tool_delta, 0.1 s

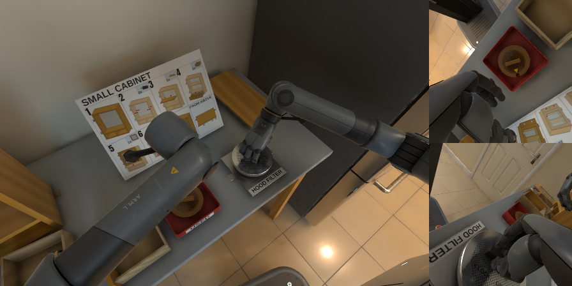R 132 674 414, -5 100 -2, -64 -5 -76, 7, tips 17 35 123, 25 59 125, 6 58 125, -13 57 121. L -94 537 346, -25 59 77, -47 -77 43, 52, tips 16 -12 124, 27 -80 125, 6 -81 125, -16 -81 121. Base. Camera 745, -1 82 57, 100 1 0

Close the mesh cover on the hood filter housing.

R500501503500499513493t506544474i497470484m500482489r500494498 L500500501500500500501t500500500i500500500m500500500r500500500
